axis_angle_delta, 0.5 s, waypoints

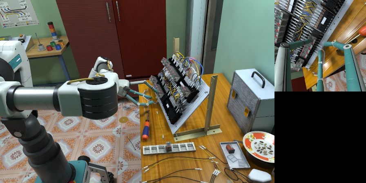R 590 125 80, 82 12 -56, -56 -7 -83, 42, tips 0 -41 202, 17 10 199, -17 10 199. Base. Camera 563 -655 672, -4 82 -57, 99 -2 -11

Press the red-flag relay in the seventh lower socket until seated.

position: -3.9 -1.8 2.7; rotation: 0.13 0.80 -0.58 6.7; gripper: 4.1; thumb: 0.0 0.1 -0.5; index: 0.0 0.0 0.0; middle: 0.0 0.0 0.0
base: 0.1 0.1 0.0
